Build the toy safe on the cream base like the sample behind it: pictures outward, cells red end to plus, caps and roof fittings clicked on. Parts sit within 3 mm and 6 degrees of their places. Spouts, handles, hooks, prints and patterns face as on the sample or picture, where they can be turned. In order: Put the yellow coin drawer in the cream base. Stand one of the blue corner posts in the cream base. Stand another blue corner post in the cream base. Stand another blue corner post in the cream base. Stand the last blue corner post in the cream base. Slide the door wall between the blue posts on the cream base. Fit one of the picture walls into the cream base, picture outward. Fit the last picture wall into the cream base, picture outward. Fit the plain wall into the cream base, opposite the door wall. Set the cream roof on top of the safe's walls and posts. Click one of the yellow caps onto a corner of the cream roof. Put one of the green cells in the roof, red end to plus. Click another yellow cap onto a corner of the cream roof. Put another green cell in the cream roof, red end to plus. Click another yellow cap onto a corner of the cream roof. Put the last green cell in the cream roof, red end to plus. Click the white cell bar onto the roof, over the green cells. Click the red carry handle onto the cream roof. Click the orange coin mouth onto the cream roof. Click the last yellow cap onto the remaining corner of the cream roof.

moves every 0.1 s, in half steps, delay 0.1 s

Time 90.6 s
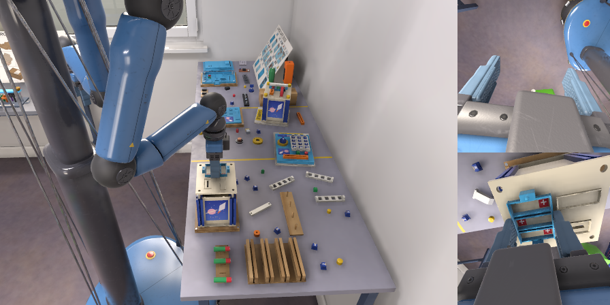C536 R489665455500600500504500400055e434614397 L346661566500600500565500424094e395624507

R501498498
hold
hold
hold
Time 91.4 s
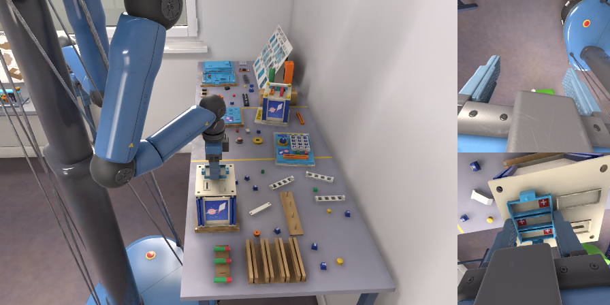C536 R489667454500600500503500400055e434614397 L346661565500600500565500424094e395624507

R500516500502500501500
R500514500
R500508500
hold
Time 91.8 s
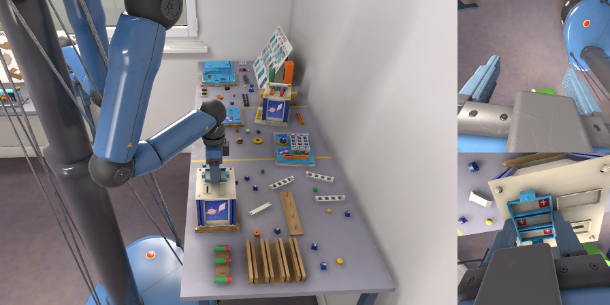C536 R489671454500600500503500400055e433613397 L346661566500600500565500424094e395624507

R498500499500500500500
hold
R500500500
R500502500500500500513
R500500500
hold
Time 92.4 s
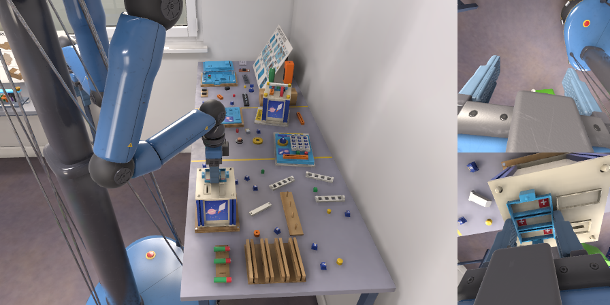C536 R489671454500600500504500400055e433613396 L346661566500600500565500424094e395624507

R500498500
hold
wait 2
R500500500
hold
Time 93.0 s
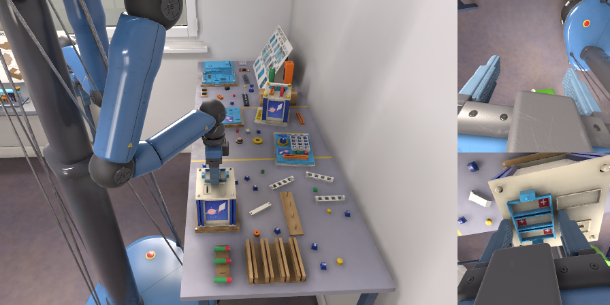C536 R488670454500600500504500400068e433613396 L346661566500600500565500424094e395624507

hold
R502476501500500500464
R507452498
R535446492500504500500
R570452486500506500500
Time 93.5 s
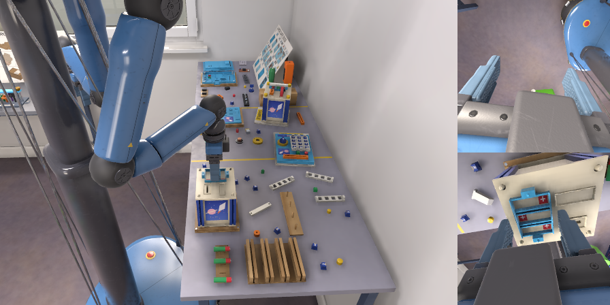C536 R489665454500600500504500400063e433614397 L346661565500600500565500424094e395624507

R599472476500506500500
R618494466498506499500
R623514453
R618528442498502499500
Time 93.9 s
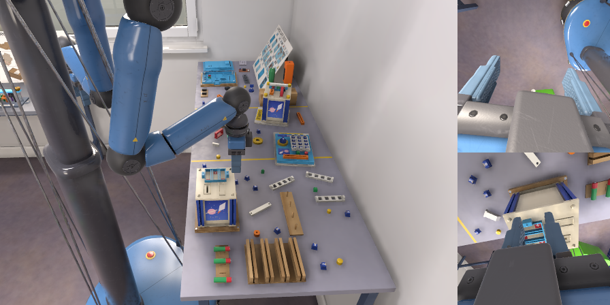C536 R509659449500600501499501400032e439620416 L345661566500600500565500424094e395624507

R611540433
R605548431500498500500
R600552429498496499500
R599556426498496499500
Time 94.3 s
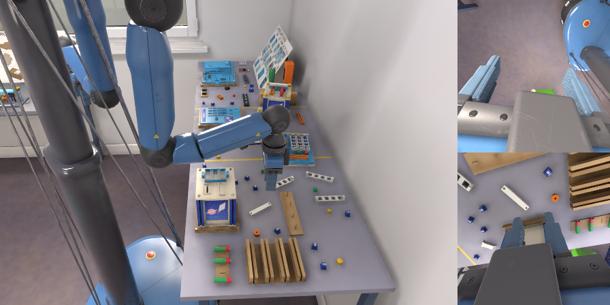C536 R534667435499600501499501400032e456624427 L346661566500600500565500424094e395624507

R597556425
R597556424499496497500
R597554424
R597550424
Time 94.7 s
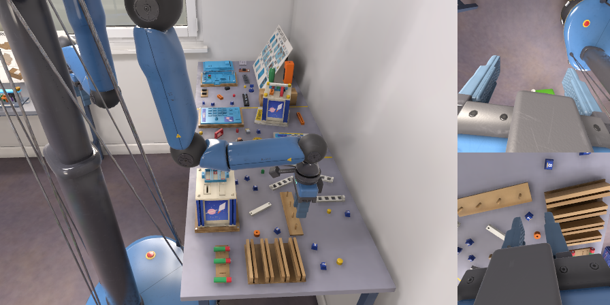C536 R555679419499600501501501400032e476623426 L346661566500600500565500424094e395624507

R596546423498500499500
R591544430
R572534446
R548524465
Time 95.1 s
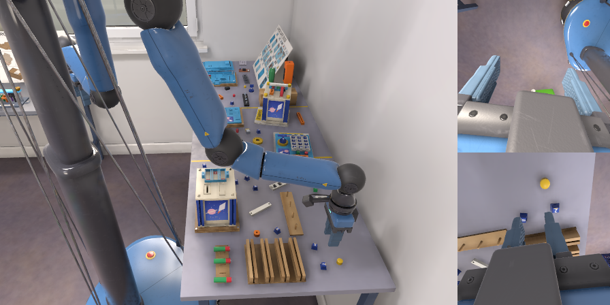C536 R576689402499600501501501400032e500616419 L346661565500600500565500424094e395624507

R523512483
R508502497
R499500502
hold
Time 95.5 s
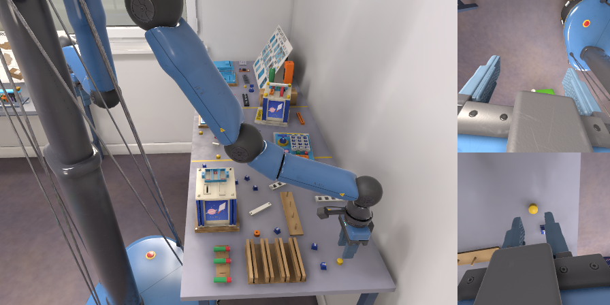C536 R583693397500600500502500400032e509611416 L346661565500600500565500424094e395624507

hold
hold
hold
hold
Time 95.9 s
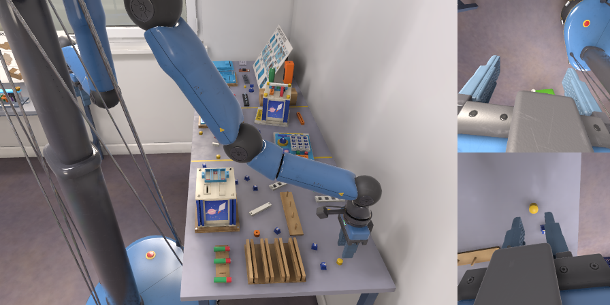C536 R583693397500600500502500400032e508611416 L346661566500600500565500424094e395624507

R499500502
hold
R500500500
hold
R500510500
